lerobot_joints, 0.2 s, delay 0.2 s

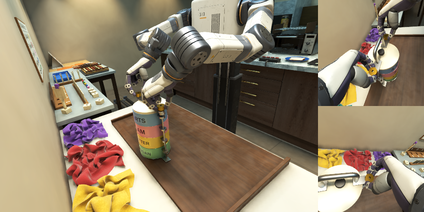R joints 75 8 -81 77 34 -92 112, 665 16 250, 19 20 -96, 75 -66 0, 20, tips 15 30 124, 24 64 125, 6 65 125, -10 43 56, -22 41 51. L joints 68 19 -35 39 78 -86 -45, 696 181 250, -23 -15 -96, -53 85 -1, 19, tips 15 -30 124, 23 -65 125, 6 -63 124, -10 -42 56, -22 -42 51. Torso joints 800. Base. Camera 1019 556 488, -58 -69 -43, -73 68 -10
{"right_j1.pos": 75.5, "right_j2.pos": 8.1, "right_j3.pos": -80.8, "right_j4.pos": 77.1, "right_j5.pos": 34.3, "right_j6.pos": -92.0, "right_j7.pos": 112.3, "right_grip.pos": 21, "right_thumb_x.pos": 14.8, "right_thumb_y.pos": 29.5, "right_thumb_z.pos": 123.7, "right_index_x.pos": 23.8, "right_index_y.pos": 63.6, "right_index_z.pos": 125.4, "right_middle_x.pos": 5.8, "right_middle_y.pos": 65.0, "right_middle_z.pos": 125.1, "right_ring_x.pos": -9.9, "right_ring_y.pos": 43.1, "right_ring_z.pos": 55.6, "right_little_x.pos": -21.7, "right_little_y.pos": 41.4, "right_little_z.pos": 50.8, "left_j1.pos": 68.5, "left_j2.pos": 18.7, "left_j3.pos": -35.3, "left_j4.pos": 38.9, "left_j5.pos": 78.1, "left_j6.pos": -86.2, "left_j7.pos": -45.4, "left_grip.pos": 20, "left_thumb_x.pos": 14.9, "left_thumb_y.pos": -30.2, "left_thumb_z.pos": 123.9, "left_index_x.pos": 23.4, "left_index_y.pos": -65.3, "left_index_z.pos": 125.3, "left_middle_x.pos": 5.7, "left_middle_y.pos": -63.2, "left_middle_z.pos": 124.4, "left_ring_x.pos": -10.1, "left_ring_y.pos": -42.4, "left_ring_z.pos": 56.1, "left_little_x.pos": -21.8, "left_little_y.pos": -41.6, "left_little_z.pos": 51.2, "t1.pos": 800.4, "forward.pos": 0.0, "left.pos": 0.0, "turn_left.pos": 0.0}

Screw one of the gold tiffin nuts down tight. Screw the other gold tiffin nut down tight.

{"right_j1.pos": 75.3, "right_j2.pos": 13.8, "right_j3.pos": -80.3, "right_j4.pos": 82.0, "right_j5.pos": 36.9, "right_j6.pos": -81.7, "right_j7.pos": 99.0, "right_grip.pos": 26, "right_thumb_x.pos": 14.9, "right_thumb_y.pos": 26.0, "right_thumb_z.pos": 124.0, "right_index_x.pos": 23.9, "right_index_y.pos": 67.2, "right_index_z.pos": 125.7, "right_middle_x.pos": 5.8, "right_middle_y.pos": 68.4, "right_middle_z.pos": 125.6, "right_ring_x.pos": -10.0, "right_ring_y.pos": 43.4, "right_ring_z.pos": 55.4, "right_little_x.pos": -21.3, "right_little_y.pos": 41.4, "right_little_z.pos": 50.8, "left_j1.pos": 59.5, "left_j2.pos": 25.3, "left_j3.pos": -34.0, "left_j4.pos": 60.3, "left_j5.pos": 71.5, "left_j6.pos": -77.6, "left_j7.pos": -18.5, "left_grip.pos": 25, "left_thumb_x.pos": 15.2, "left_thumb_y.pos": -26.6, "left_thumb_z.pos": 123.8, "left_index_x.pos": 23.2, "left_index_y.pos": -68.5, "left_index_z.pos": 125.1, "left_middle_x.pos": 5.7, "left_middle_y.pos": -66.7, "left_middle_z.pos": 124.6, "left_ring_x.pos": -10.4, "left_ring_y.pos": -42.3, "left_ring_z.pos": 56.0, "left_little_x.pos": -21.4, "left_little_y.pos": -41.6, "left_little_z.pos": 51.3, "t1.pos": 800.5, "forward.pos": 0.0, "left.pos": 0.0, "turn_left.pos": 0.0}
